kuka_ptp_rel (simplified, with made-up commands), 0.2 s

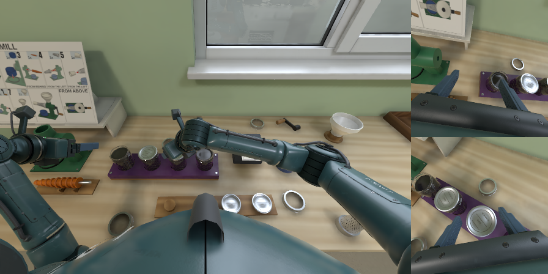R joints 57 11 -77 100 36 -72 -139, 459 107 128, 44 41 -80, 68 -73 0, 80. L joints 11 9 37 127 31 -104 154, 429 396 185, 69 -8 -72, -11 -99 1, 86. Torso joints 395. Base. Head 0 47. Camera 109 0 563, 68 0 -73, 0 -100 0

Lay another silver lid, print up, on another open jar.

; hold
